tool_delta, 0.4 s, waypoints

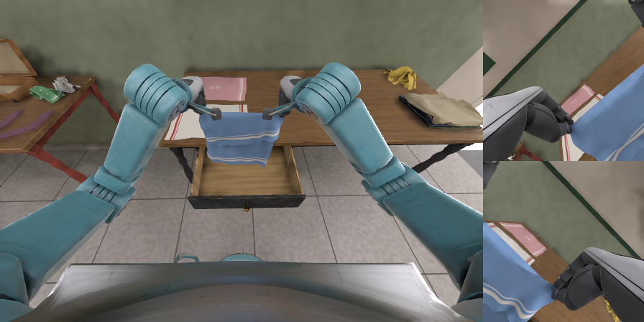R 118 298 394, 0 94 33, 0 -33 94, 0, tips 15 31 124, 21 45 124, 4 43 124. L -117 298 394, 0 94 34, 1 34 -94, 0, tips 13 -42 123, 22 -47 124, 5 -43 123. Base. Head 0 55. Camera 1400, 0 82 57, 100 0 0

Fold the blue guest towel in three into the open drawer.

R493485518501500499500t504536483i497478487m502491494 L506517517500500500500t506468482i495524486m500508495 B500500500
